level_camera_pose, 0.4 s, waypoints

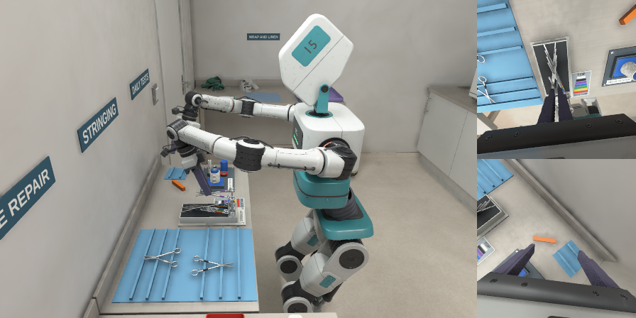R -264 653 1404, -27 93 -23, -63 0 77, 112. L -115 661 1110, 36 93 0, -1 0 100, 8. Base. Camera 778, 0 43 90, 100 0 0
R434663601473593477437500577112 L471665527536593500499500600008 B500500500

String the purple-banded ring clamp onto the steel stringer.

L471675527536593500499500600000
